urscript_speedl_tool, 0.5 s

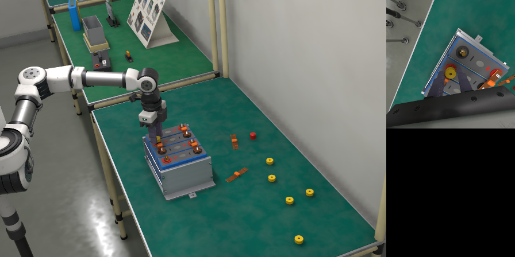R -212 1003 1423, 0 100 -1, 41 1 91, 30. Base. Camera 1160, -5 57 82, 100 8 0

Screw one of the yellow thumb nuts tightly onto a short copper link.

speedl(in_tool([0.000, 0.000, 0.001, 0.00, 0.00, -0.09]), a=5)
rq_move(226)
set_base([0.000, 0.000, 0.000])
